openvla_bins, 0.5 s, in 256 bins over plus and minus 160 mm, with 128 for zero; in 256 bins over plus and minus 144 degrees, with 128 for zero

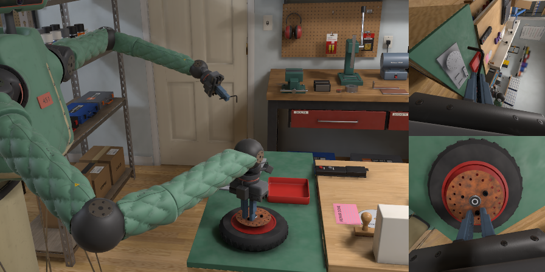R 137 245 1348, 4 93 36, 80 19 -58, 15. L 98 -172 1944, 60 67 -44, 22 -67 -71, 4. Base. Camera 809, -4 -93 -37

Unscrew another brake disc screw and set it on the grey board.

128 129 128 128 128 128 0 128 128 128 128 128 128 0 128 128 128
